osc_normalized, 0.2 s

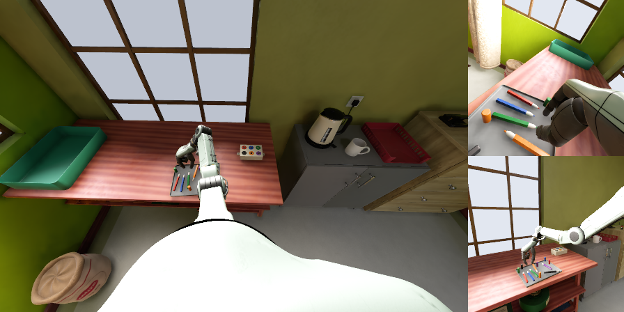R 699 85 865, -19 7 -98, 37 93 0, 12, tips 19 34 149, 20 79 150, 8 53 89, -13 48 80. Camera 102 -23 1650, 59 -19 -79, -30 -95 0

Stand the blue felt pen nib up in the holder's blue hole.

[-0.079, 0.013, 0.079, -0.016, -0.096, 0.041, 0.86, 0.000, 0.029, -0.006, 0.001, -0.018, -0.007, 0.000, 0.000, 0.000, 0.000, 0.000, 0.000]
